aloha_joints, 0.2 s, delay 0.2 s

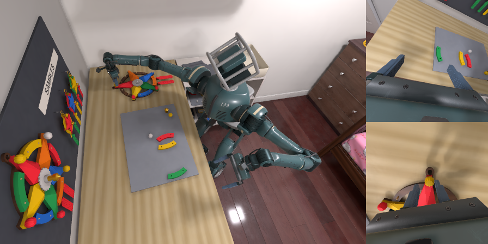R joints 84 75 -70 43 -103 99 -24, 386 -704 61, -1 -1 -100, -17 -99 1, 38. L joints 118 93 -92 128 -76 62 -169, 413 294 213, 63 -45 -64, -49 -86 12, 110. Torso joints 255. Base. Camera 807 395 1077, -43 -40 -81, -73 68 5
[2.065, 1.629, -1.599, 2.229, -1.326, 1.075, -2.942, 1.00, 1.470, 1.306, -1.214, 0.746, -1.790, 1.728, -0.416, 0.35, 0.255, 0.000, 0.000, 0.000]

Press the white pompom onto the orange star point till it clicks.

[2.064, 1.629, -1.600, 2.229, -1.326, 1.075, -2.942, 1.00, 1.420, 1.406, -1.186, 1.187, -1.686, 1.788, -0.162, 0.35, 0.255, 0.000, 0.000, 0.000]
